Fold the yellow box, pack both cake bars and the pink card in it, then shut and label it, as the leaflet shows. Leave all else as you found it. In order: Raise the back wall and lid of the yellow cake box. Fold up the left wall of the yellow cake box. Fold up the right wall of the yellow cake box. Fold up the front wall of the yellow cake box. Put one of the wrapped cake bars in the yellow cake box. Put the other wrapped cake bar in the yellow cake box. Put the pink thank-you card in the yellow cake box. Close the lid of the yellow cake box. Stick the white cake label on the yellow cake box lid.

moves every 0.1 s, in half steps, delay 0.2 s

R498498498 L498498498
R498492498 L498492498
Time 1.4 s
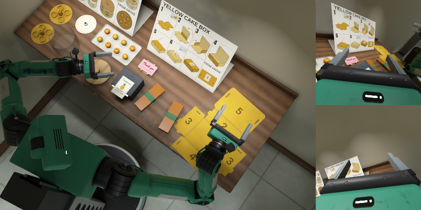C572 R558824345555508583580525445110e527910280 L427865421598511515517477404110e289896425

R498478498e500480500 L498480498e500482500
R496462499e498464500 L498464498e500464498
R495452497e500456500 L496452499e500454500
R498452498e502454500 L496452499e500456502
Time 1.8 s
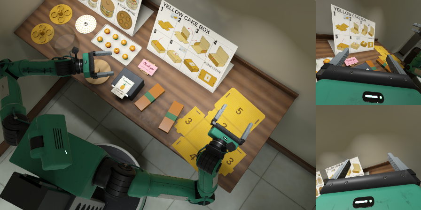C572 R558820345555508583580525445110e527906280 L427861421598511515517477404110e289892425

R498456500e500460500 L498458500e500458500
R498468498e494472503 L500470500e500468498
hold
hold
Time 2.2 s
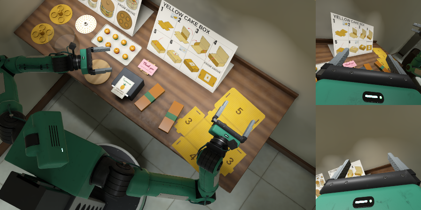C572 R558811345555508583580525445110e527897280 L427852421598511515517477404110e289883425

L498498498
hold
R496496499
R489496506498498498500 L490498499499500496500
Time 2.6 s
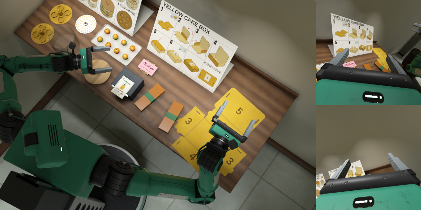C572 R558811345555508583580525445110e527897280 L427852421598511515517477404110e289883425

R463498526490492499500 L470502504500500486500
R438500545482486501500 L447506510498500474500
R422510558476482501500 L425506515501500467500
R419526566475482508500 L411506515505500465500
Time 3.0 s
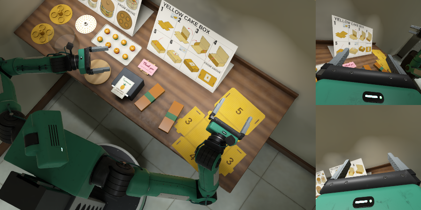C572 R549812352549516586583520449110e529892278 L420853422599498515514474404110e281887419

R428544573478488515500 L403502512511502464500
R438554576481492519500e516464512 L402496506518508471500
R445554579485492520500e512476529 L415492498524516484500
R445550583488492518500e509484545 L430492494526520496500
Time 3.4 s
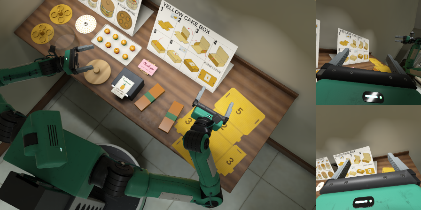C572 R536820366540533586585520452110e534882277 L401854425597477511506480402110e259885402

R441544581490492514500e507490560 L449494495525522508500
R435540578489488510500e502494570 L464498501523520519500
R426538575486484504500e498496581 L471502510520514527500
R421538570484482498500e493498588 L477504520519510532500
